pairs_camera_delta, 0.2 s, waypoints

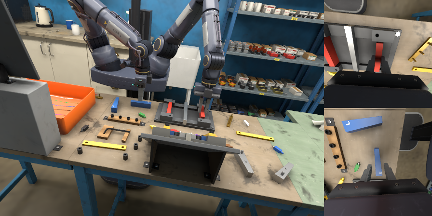R -101 -56 886, -10 84 53, 5 -53 85, 36. L 187 11 848, -12 91 40, 99 16 -6, 16. Base. Camera 487, 10 -85 -52

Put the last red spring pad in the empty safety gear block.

R: position x=+0 y=+0 z=+0 | L: position x=-1 y=+4 z=+3 rotation rx=+0.2 ry=+0.1 rz=+0.0 grip=-16 | base forward=+0 left=+0 turn_left=+0.0
